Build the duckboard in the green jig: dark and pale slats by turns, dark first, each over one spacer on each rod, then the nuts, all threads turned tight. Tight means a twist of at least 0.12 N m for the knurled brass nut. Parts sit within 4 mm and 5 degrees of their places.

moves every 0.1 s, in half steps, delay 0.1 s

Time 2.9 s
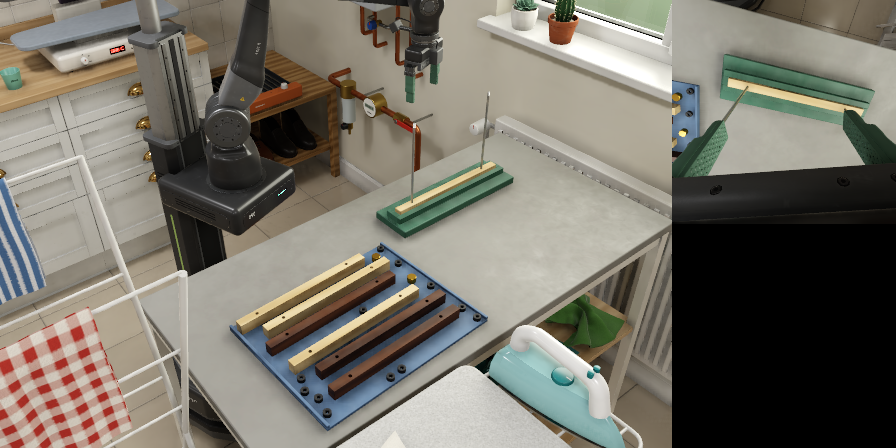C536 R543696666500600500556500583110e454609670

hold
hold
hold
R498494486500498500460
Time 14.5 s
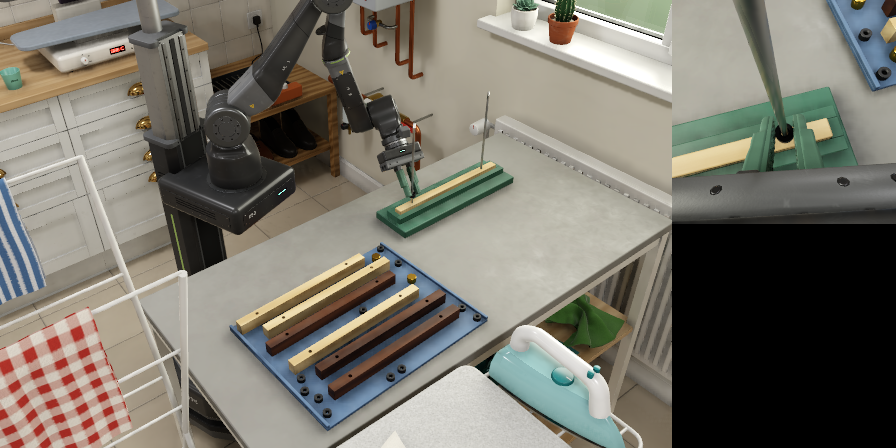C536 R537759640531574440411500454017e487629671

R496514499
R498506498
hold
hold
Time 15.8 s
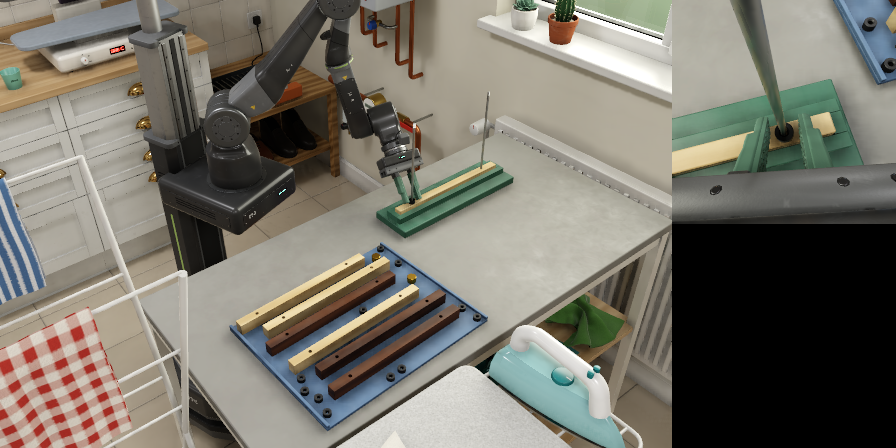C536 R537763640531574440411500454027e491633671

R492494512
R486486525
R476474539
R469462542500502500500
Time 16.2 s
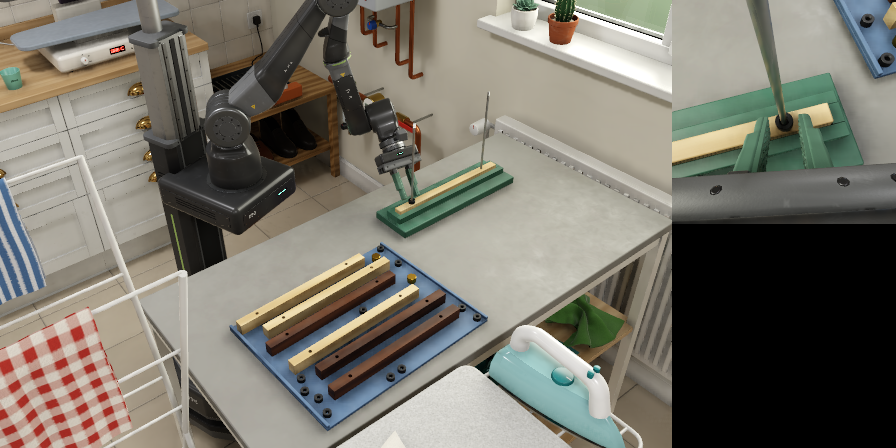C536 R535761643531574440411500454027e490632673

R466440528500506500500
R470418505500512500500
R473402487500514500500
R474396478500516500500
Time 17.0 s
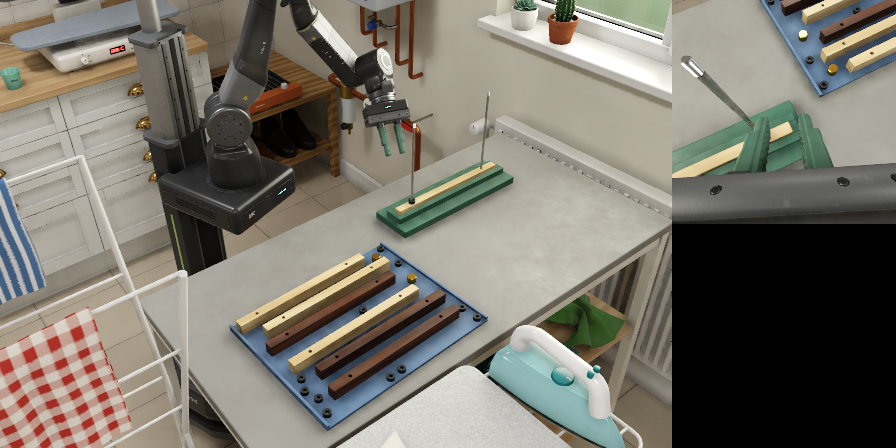C536 R525725640519575436404501472027e458611674

R504436412498524500500
R513454402500526500500
R520474395498526500500
R523488392498526500500
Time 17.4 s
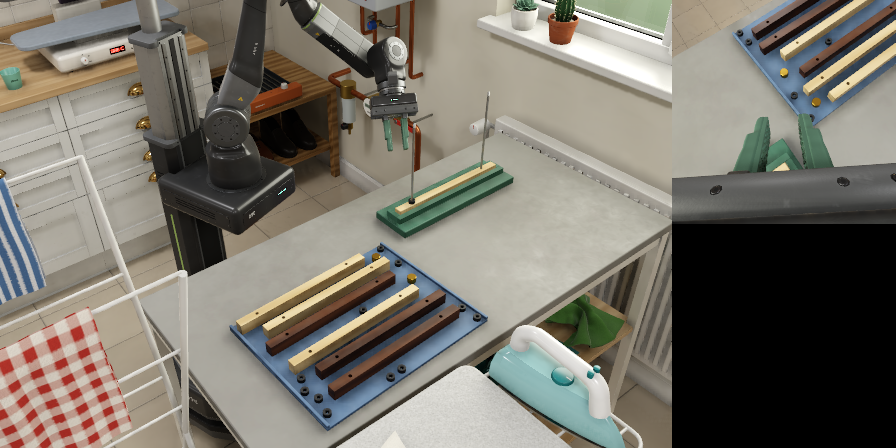C536 R526712621507575434401500490027e453609667

R526502394498526500500
R528514395498526498500
R533526399498526498500
R533536403498526500500
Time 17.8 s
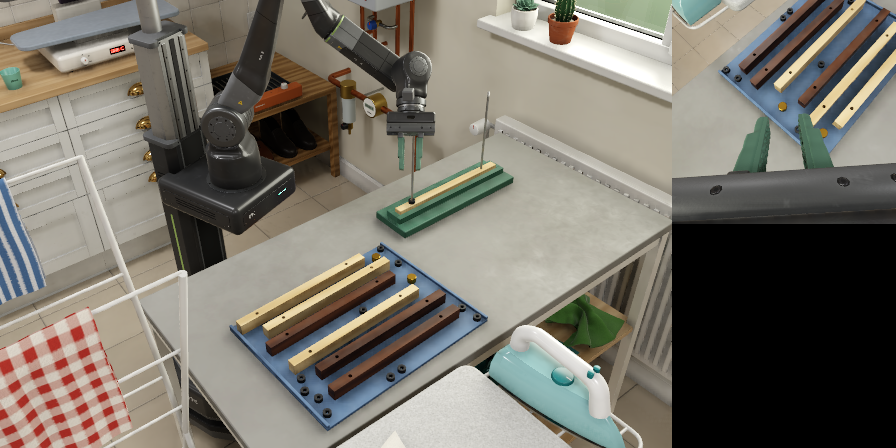C536 R532714598494575434400500509027e464614659

R534546408498526500500
R535552412498526500500
R536560416498524498500
R535566423500524498500
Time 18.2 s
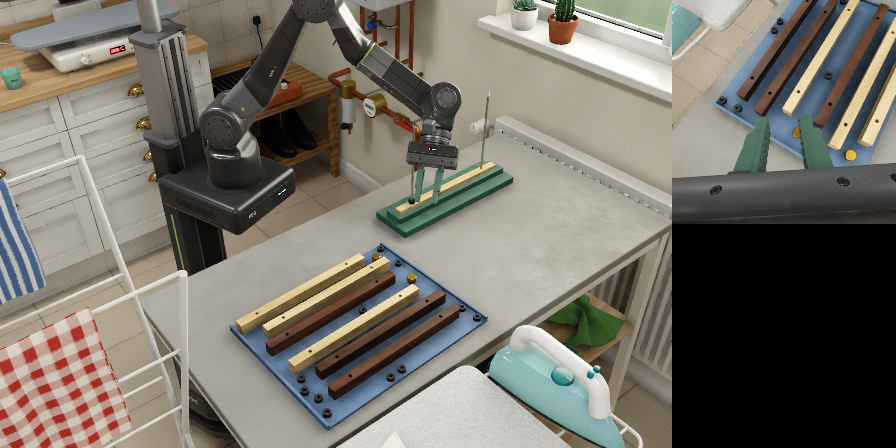C536 R541726577479575437405500531027e485629645

R534570429500522500500
R535574433498522500500
R535578437498520498500
R534580441500518498500
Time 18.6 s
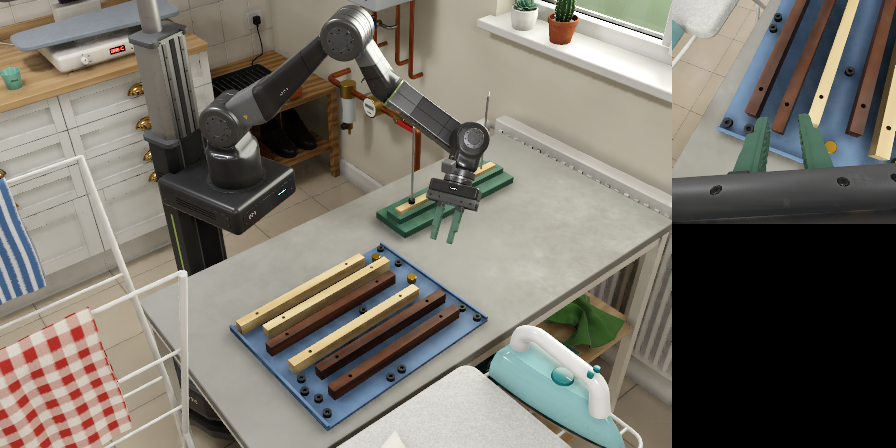C536 R548740563470574441411500545027e496643636

R535582445500516500500
R534582449500514500500
R527576459498512498500
R519562470498508498500
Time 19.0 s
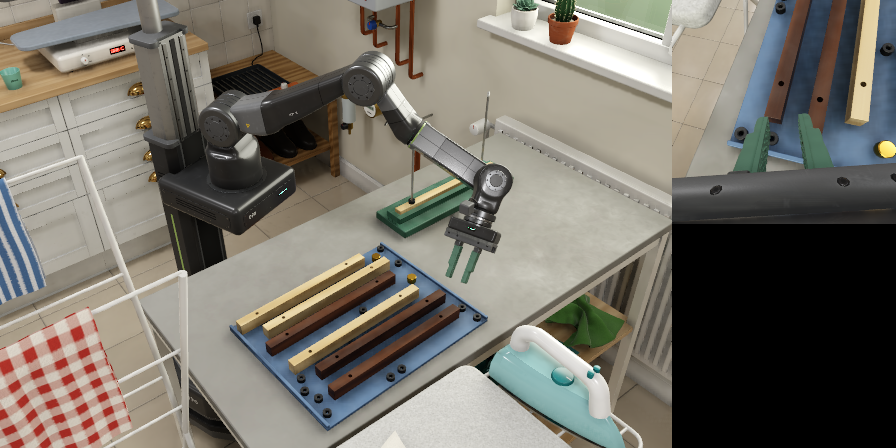C536 R556760551462575445417500556027e509672625

R511544484
R503528493
R500512498
R498502500500500500500
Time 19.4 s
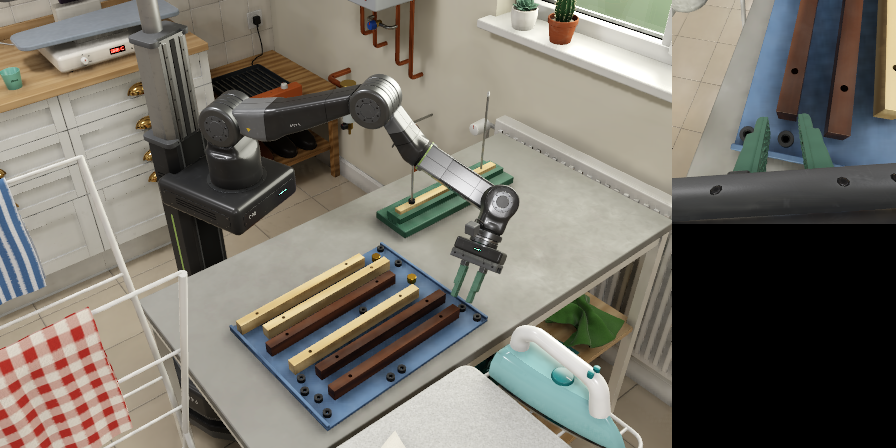C536 R558767548462574445418500557027e511680623

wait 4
R498498502
hold
hold
hold
R500510500
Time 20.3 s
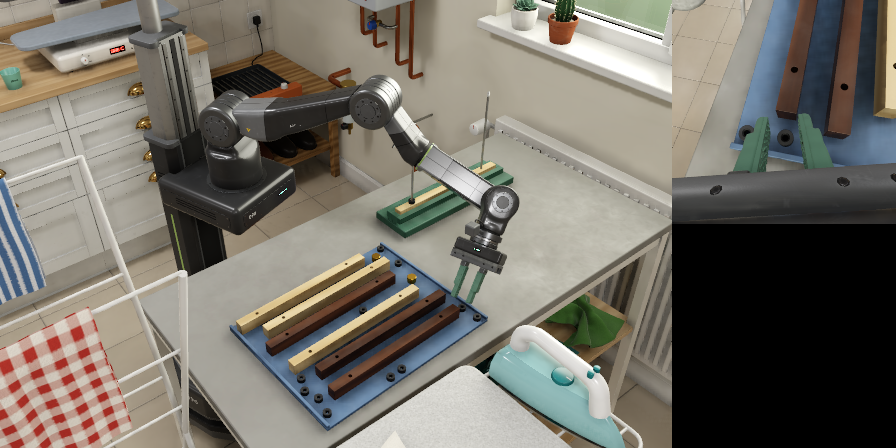C536 R558767549462574445418500557027e512680623

R500522500
R498530500
R498526500500500500473
R498518502
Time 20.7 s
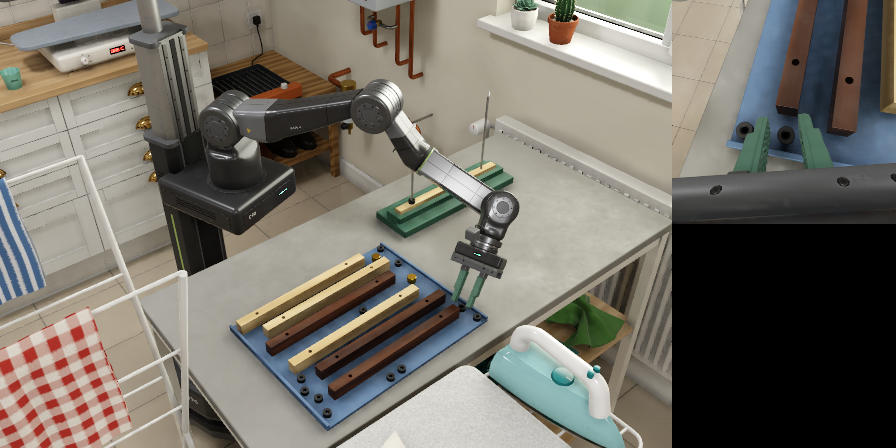C536 R558771549461574445418500557027e512683623

R498508502
hold
hold
hold
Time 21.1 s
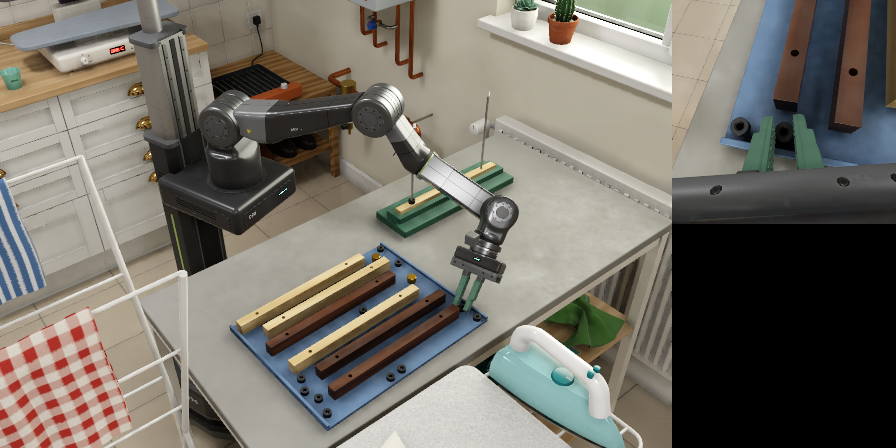C536 R558774549461574445418500557016e513685623

hold
R498486498
R498470500
R500444510
R502426524500496500500
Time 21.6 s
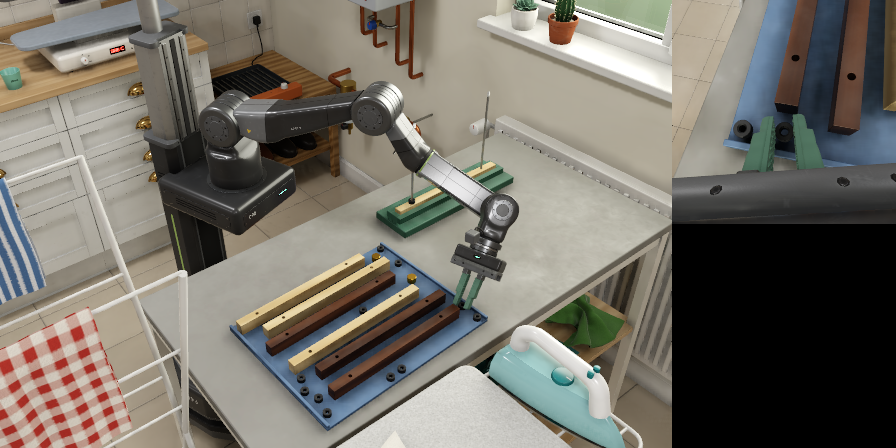C536 R558771549462574445418500557016e512683623

R509420547500490500500
R513428571500486500500
R515438585500482500500
R518442588500478500500
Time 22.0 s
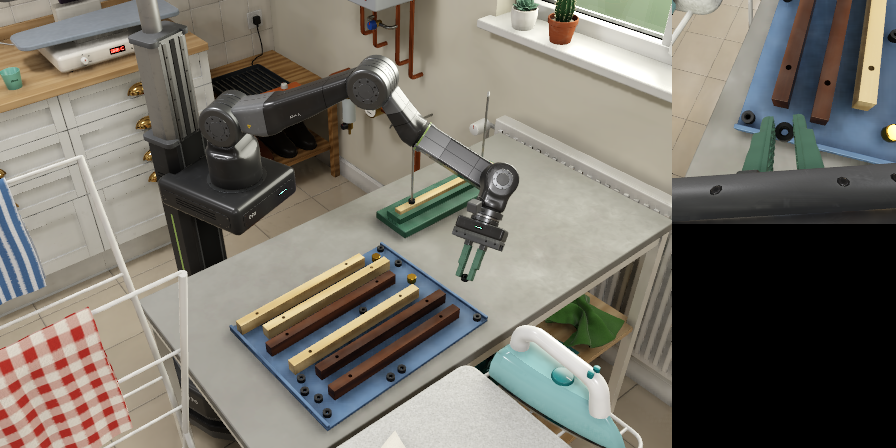C536 R560755558465574443414500552016e510668630

R518444590500476500500
R518446590500474500500
R518448590500472500500
R521448592502470500500
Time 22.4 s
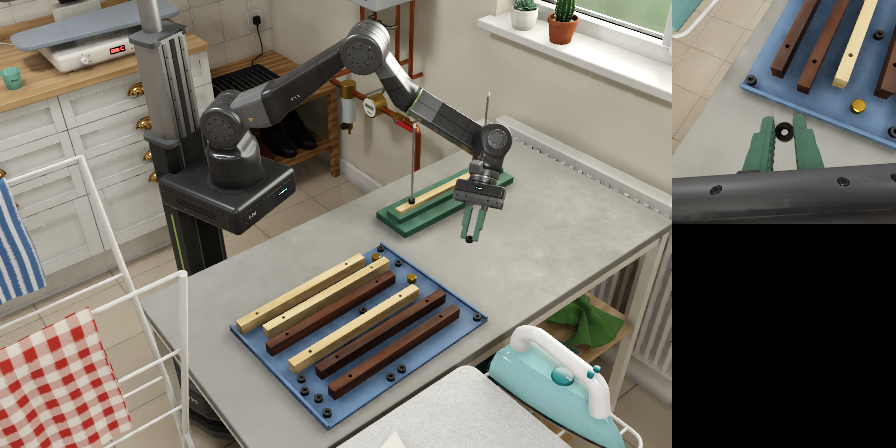C536 R565744578476574437407500536016e505653643

R521448592502470500500
R521448592500470500500
R521450592500468500500
R521452594500468500500
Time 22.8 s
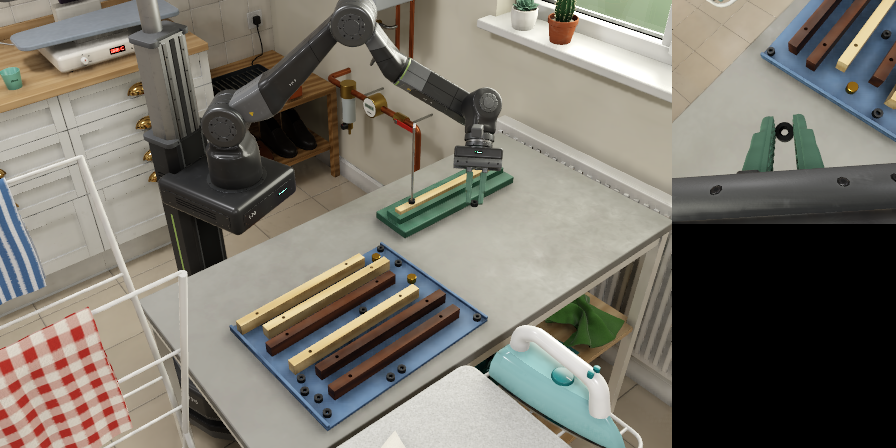C536 R570733598491574434401500514016e499642656

R519452594500468500500
R519452596502468500500
R519454596502468500500
R521456596500468500500
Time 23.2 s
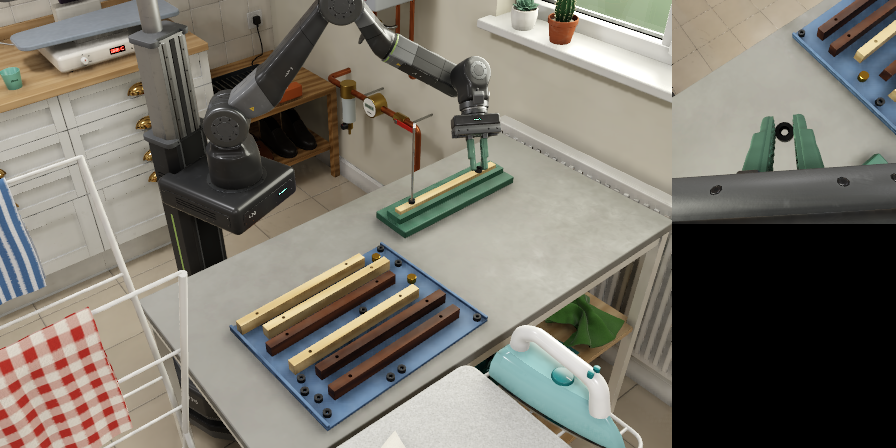C536 R575722619507574433401500489016e492633666

R521456596500468500500
R520456598500468500500
R520456598502470500500
R520458598502472500500
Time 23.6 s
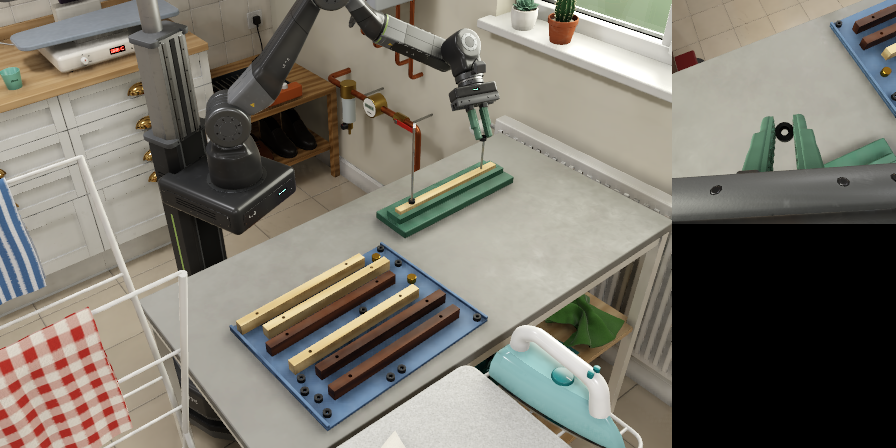C536 R580713640523574437406500466016e485628675

R520460598500476500500
R520462600500478498500
R517464596500480498500
R516466589500482500500
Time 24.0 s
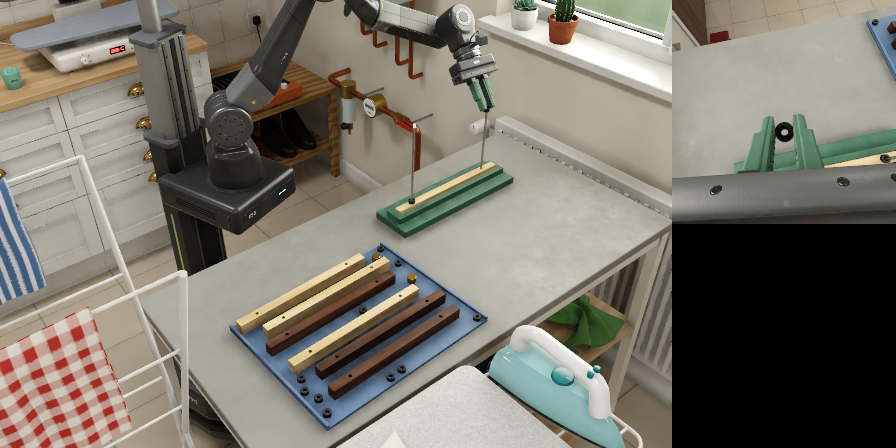C536 R585705662534574442414500448016e481626683

R513472571502486500500
R508484554502490500500
R504500532
R501510514
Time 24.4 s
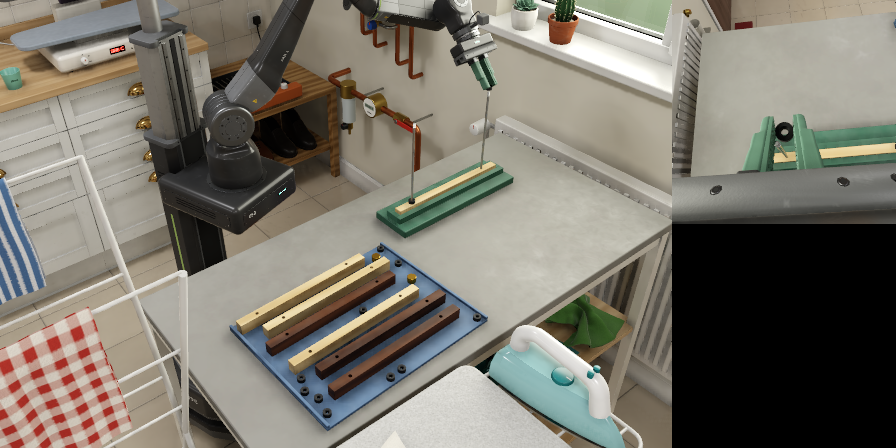C536 R588699678541574447420500440016e480626689

R499508504
hold
hold
hold
R498498498
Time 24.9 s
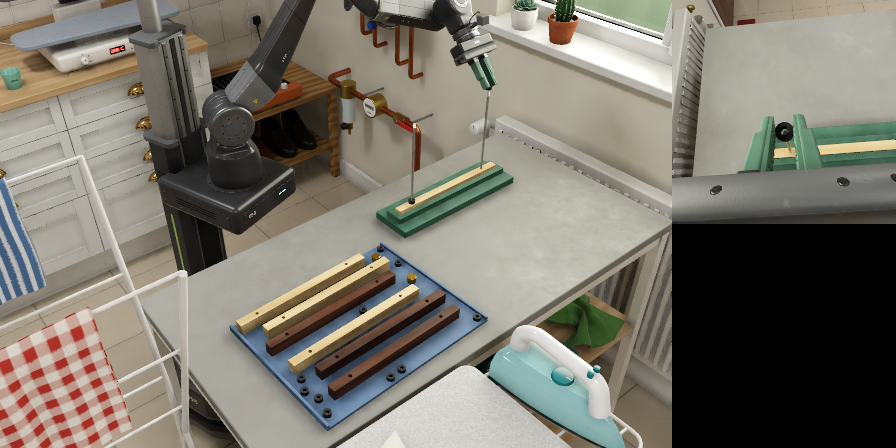C536 R588701680541574447421500439016e481627690

R497498496
hold
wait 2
R498504498
R498510498
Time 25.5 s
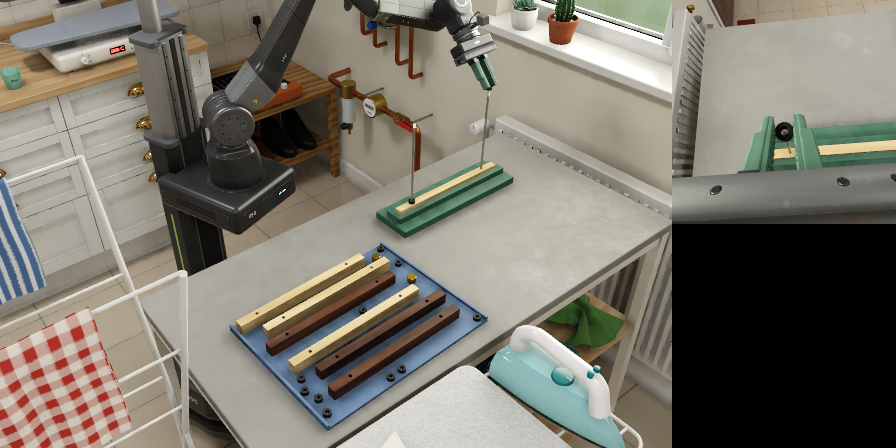C536 R588701680541574447421500439016e480627690

R498520498
R498532498
R498558498
R498582498
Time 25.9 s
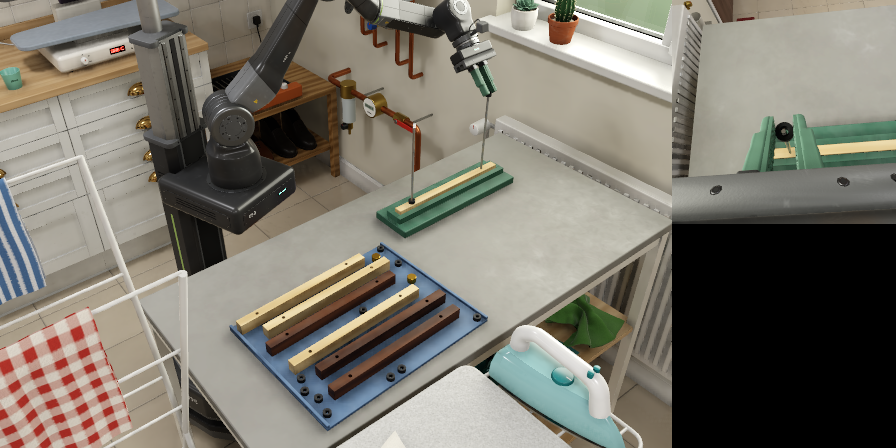C536 R588707679541574447421500439016e482629690

R498598498
R496602499
R496602499
R498602498
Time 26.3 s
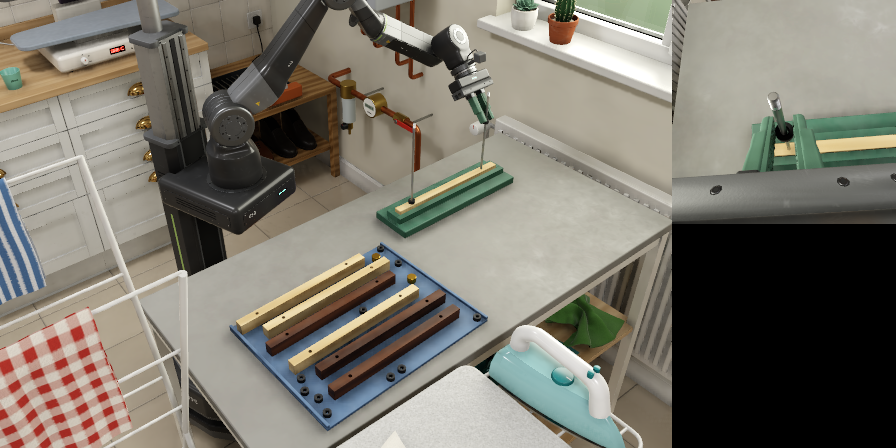C536 R588729679541574447421500439016e488635692

R498604500
R498602500
R498592498
R498578498
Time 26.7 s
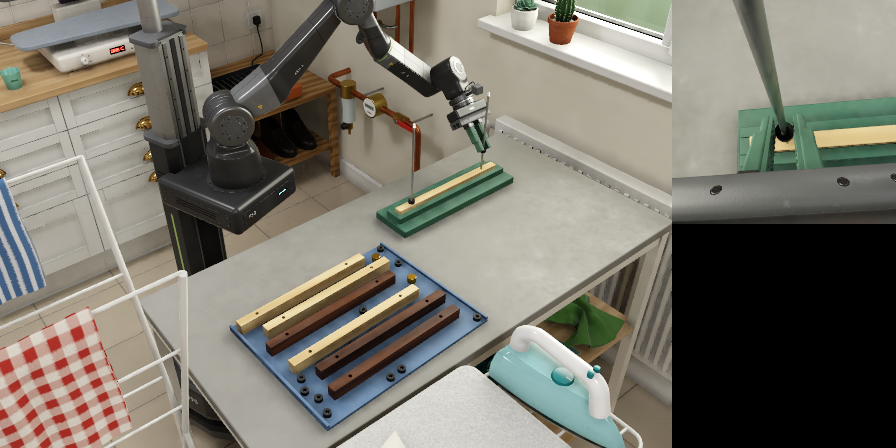C536 R589751679541574447421500439016e497646695

R496554501
R496530501500500500511
R496514501
R498506500
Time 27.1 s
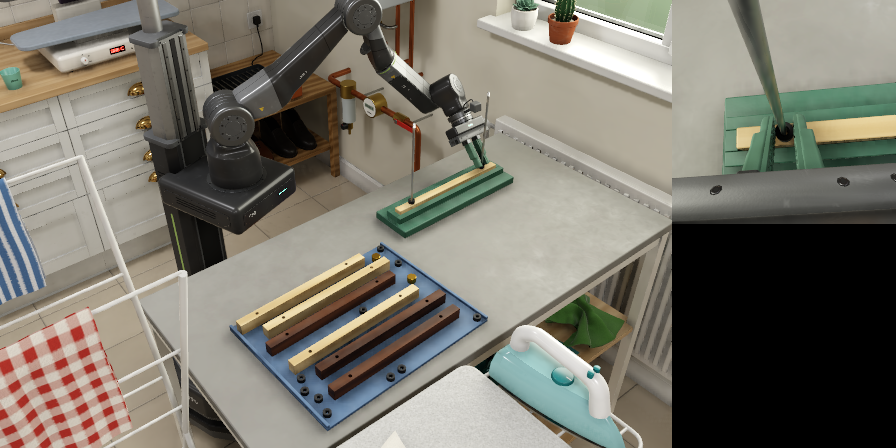C536 R588762679540574447420500439016e502653696

hold
hold
hold
R498498498
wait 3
R490492510
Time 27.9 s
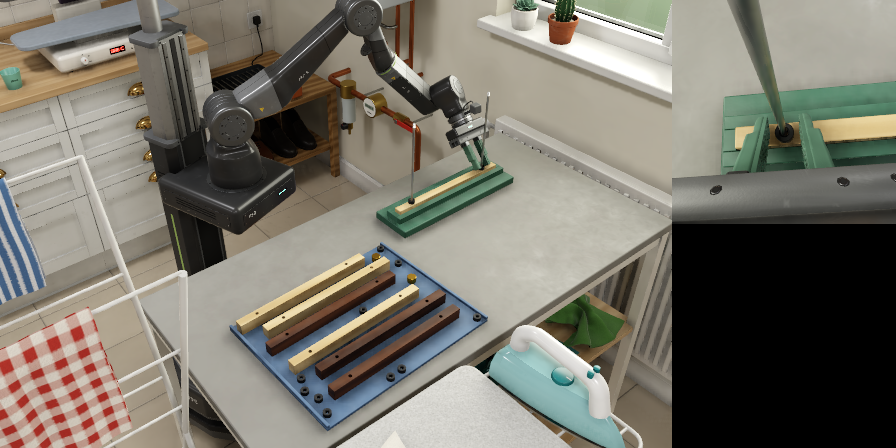C536 R588763679541574447421500439027e503654696

R480486522
R468474534
R461464533500502500500
R463444511502506502500
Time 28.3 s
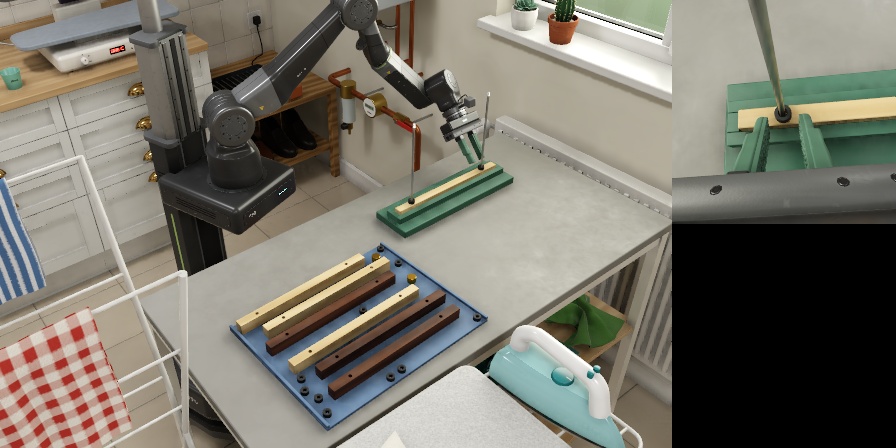C536 R584759685541574447421500439027e500651698

R468426481505510503504
R466412459507514503500
R464406449507516505500
R463406442507518505500
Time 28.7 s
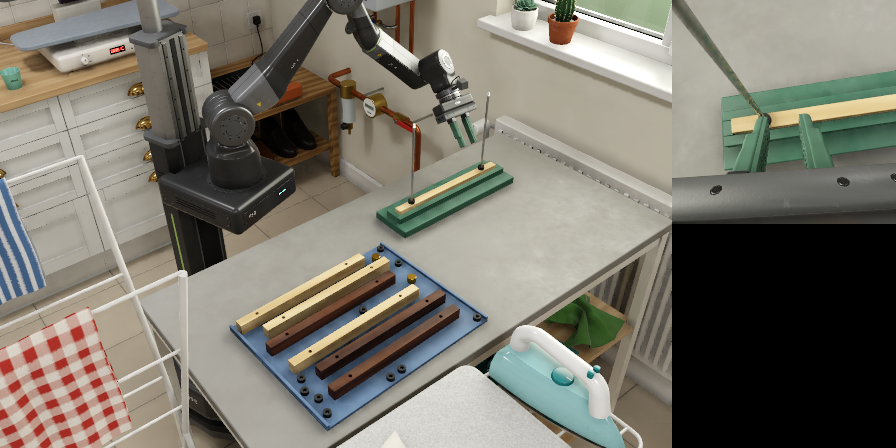C536 R577743680535577447416501446027e491639696

R462412436507520505500
R459420430507522505500
R458426422509524506500
R458436416511524506500
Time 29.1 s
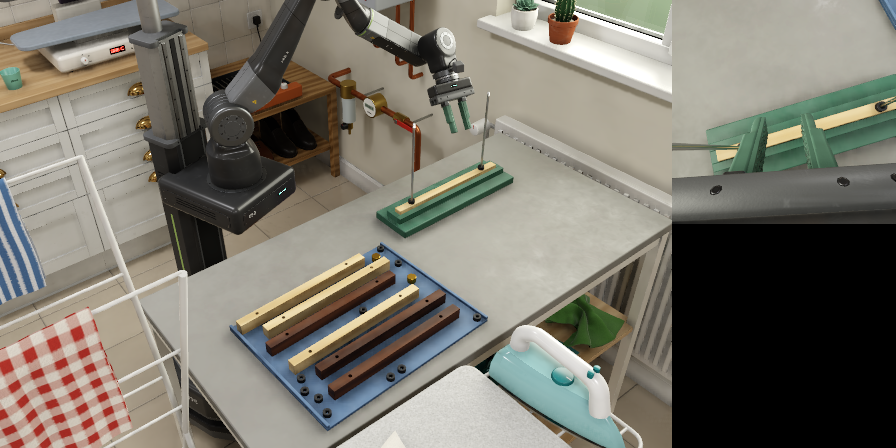C536 R567723664522582447408500461031e479624684

R457446410511524504500
R456460402511526504500
R455472398511528504500
R457486396511528502500
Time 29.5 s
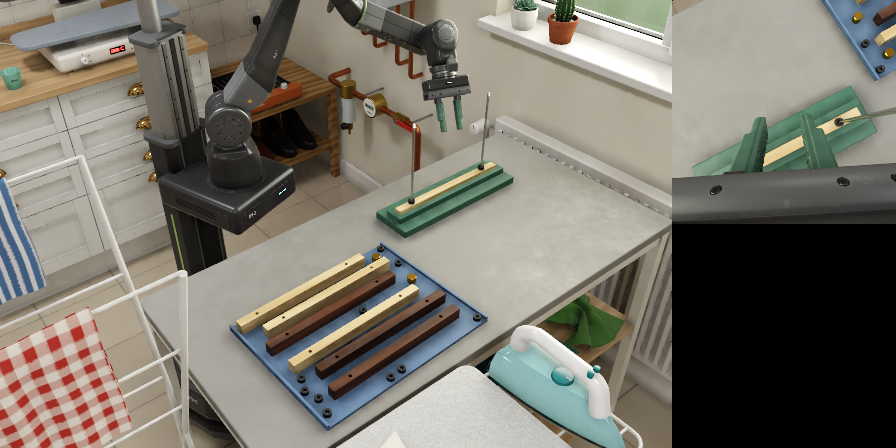C536 R560715646512587451403500477031e473619676

R459496396513526502500
R461508395513526502500
R461518397512528500500
R464528399512530500500
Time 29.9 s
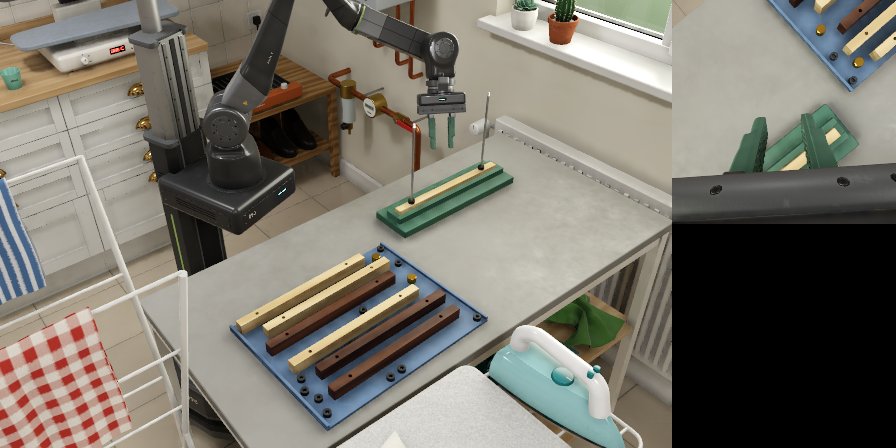C536 R551715624501591459400500497031e471617665

R464532401512530500500
R466538402514528499500
R466542402514528498500
R468544402511528496500
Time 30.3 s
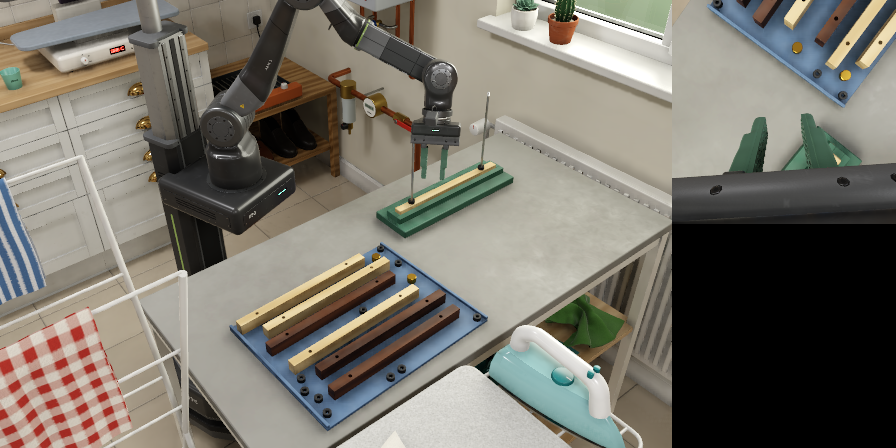C536 R543724600494595470402500521031e475621650

R469546406511528496500
R471544406511528496500
R470544404511526496500
R470544404511526494500
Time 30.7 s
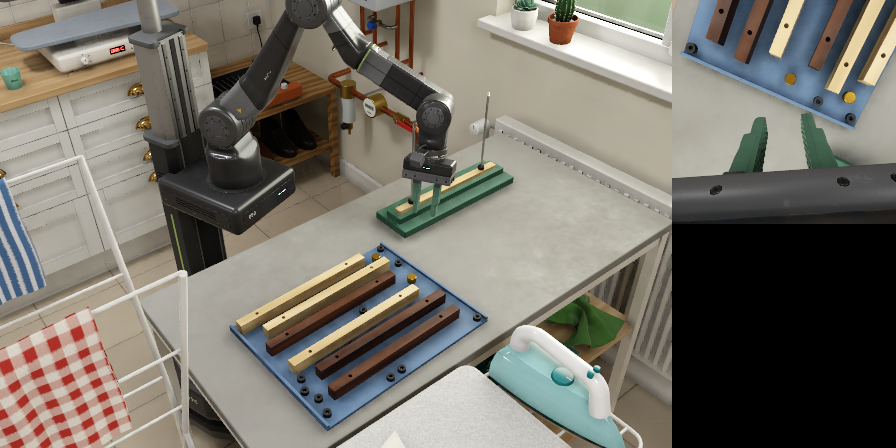C536 R538733581491597480408500539031e478626639

R471544406511526494500
R471544406509524494500
R472544403509524494500
R472544403507524493500
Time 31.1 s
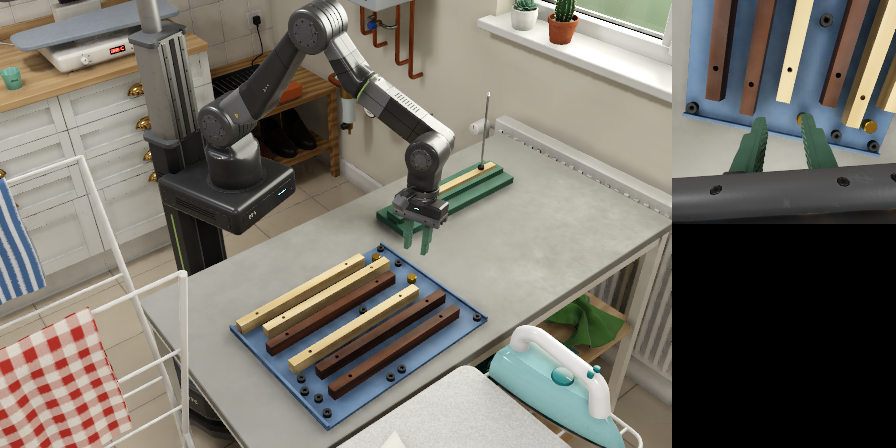C536 R532743560492599489417500556031e481634624

R472544403507522493500
R473544405507520493500
R472544403507518493500
R472544403505516495500
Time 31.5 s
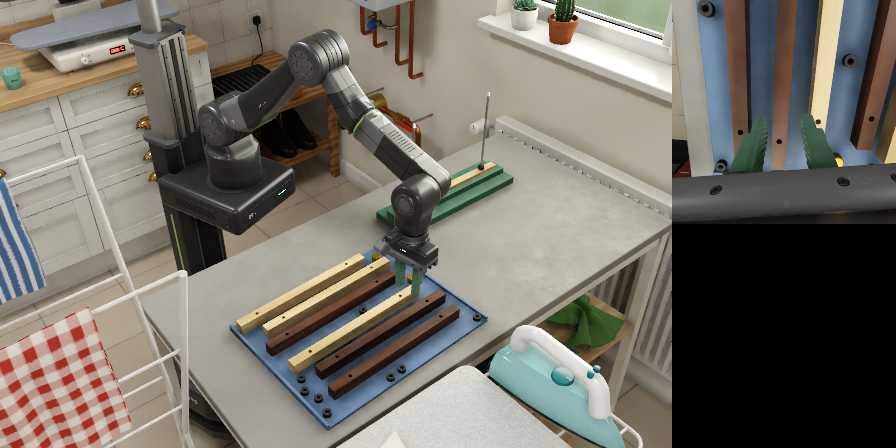C536 R526753539496600496427500568031e481645608

R473542407503516495500
R478540421503514495500
R480536436501510496500
R489530463
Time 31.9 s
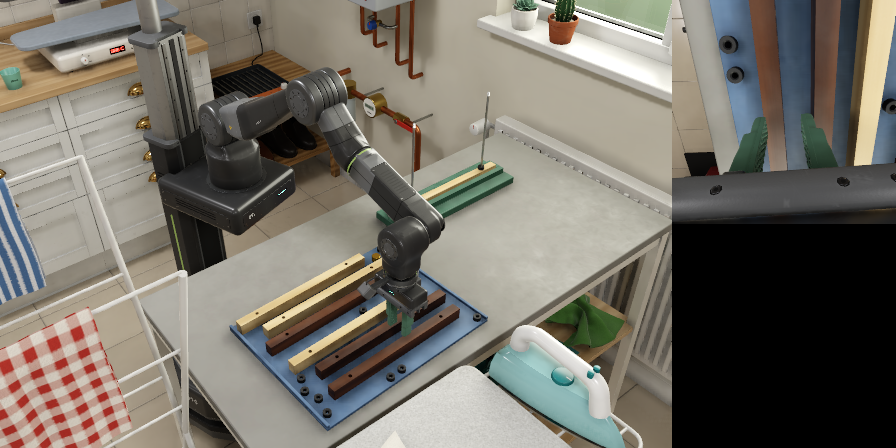C536 R521763520499600500435499576031e480660593

R496524487
R498512498
hold
R500498502
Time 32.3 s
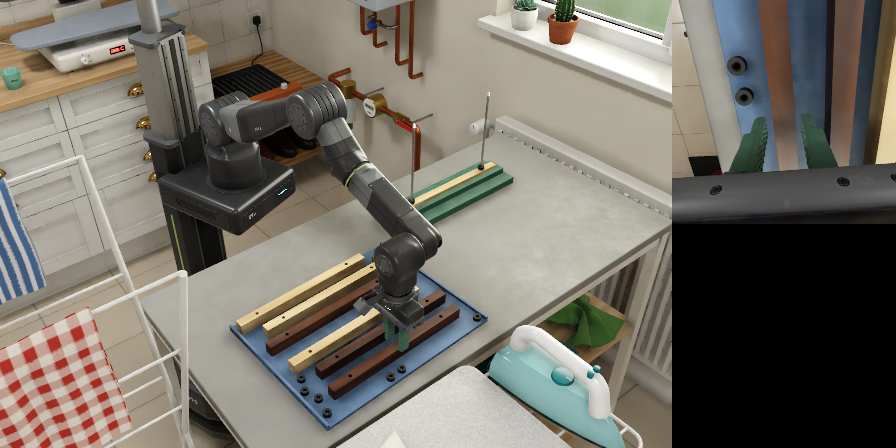C536 R520767516500600500436500577031e480666589

hold
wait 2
R501496506
hold
hold
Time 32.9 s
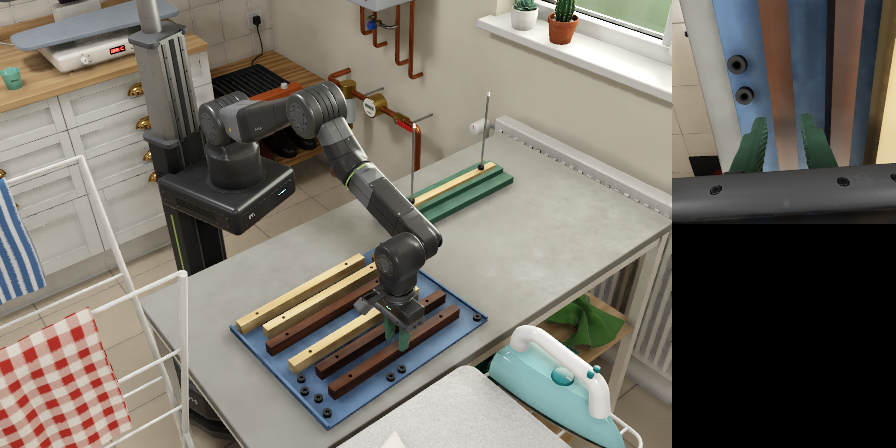C536 R521767517500600500436500577031e480666589

hold
R498512502
R499524504
R501530504
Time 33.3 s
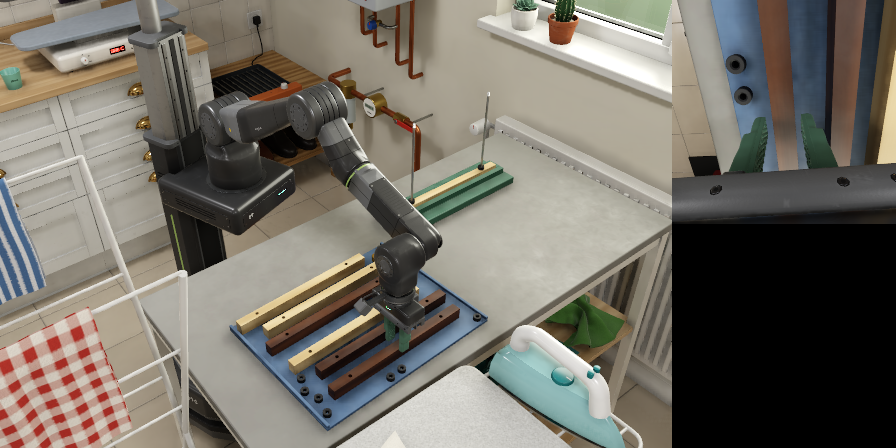C536 R520769517500600500436500577031e480666589

R500528502500500500469
R498520502
R498508502
R498502502
